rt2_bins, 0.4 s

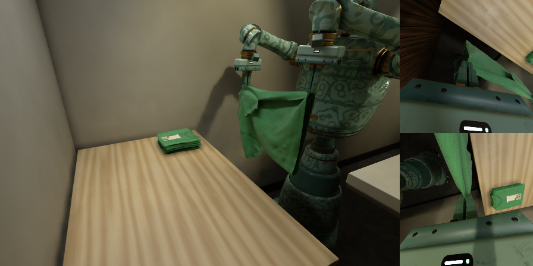R 513 -102 362, 1 1 -100, 100 -7 1, 4. L 543 255 424, 1 0 -100, 27 -96 0, 2. Base. Camera 1127 690 560, -40 -82 -40, -90 43 0

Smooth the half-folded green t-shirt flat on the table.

0 128 128 128 128 128 128 255 128 128 128 128 128 128 255 128 128 128
